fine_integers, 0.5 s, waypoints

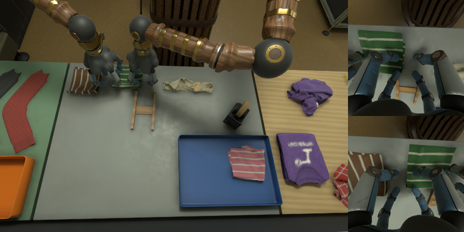R 332 -354 45, 0 8 -100, 68 73 6, 58, tips 0 -39 179, 39 0 179, 0 39 179, -39 0 179. L 322 -204 44, 1 -7 -100, -73 68 -5, 58, tips 0 39 179, 39 0 179, 0 -39 179, -39 0 178. Base. Camera 824 -112 800, -37 7 -93, 1 100 7
33191,-35401,4454,-11280,-29010,-1152,5830,0,-3898,17882,3895,-25,17889,-8,3891,17863,-3898,11,17878,32199,-20390,4363,12488,-28586,992,5801,0,3891,17882,3857,-31,17901,-9,-3870,17887,-3881,39,17838,0,0,0

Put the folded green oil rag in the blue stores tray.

33254,-35409,2060,-11510,-29027,-333,5840,0,-3928,17908,3884,-25,17894,-7,3903,17858,-3909,10,17873,32652,-20408,2184,12420,-28770,171,5852,0,3917,17891,3878,-31,17911,-9,-3907,17900,-3919,39,17850,-5,-16,-1
